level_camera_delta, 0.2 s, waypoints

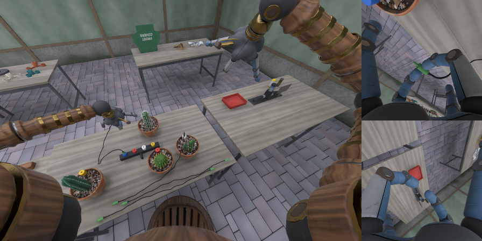R 243 274 582, 0 82 57, 60 -46 65, 25, tips 0 -22 163, 144 0 159, 0 22 163, -144 0 159. L -448 691 562, -15 89 43, 38 45 -81, 8, tips 0 14 162, 116 0 177, 0 -13 161, -116 0 176. Base. Camera 893, 0 77 63, 100 0 0

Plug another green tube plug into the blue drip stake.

R500500500500500500501t500500500i503500498m500501500r497500498 L545464527503495495492t500493495i500500500m500509494 B500500500
